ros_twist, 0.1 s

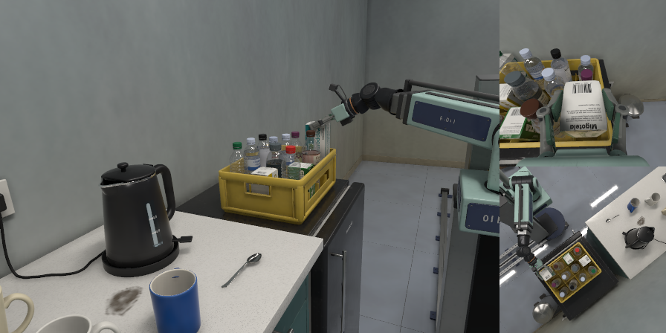R -220 -603 193, 0 -88 -47, -100 0 -1, 64. Base. Camera 1062 -194 455, -84 -46 -30, -46 88 -6

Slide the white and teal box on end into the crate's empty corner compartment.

twist: {linear: {x: 0.002, y: 0.001, z: -0.188}, angular: {x: 0.00, y: 0.00, z: 0.00}}
gripper: {position: 0.060}
cmd_vel: {linear: {x: 0.000, y: 0.000}, angular: {z: 0.00}}
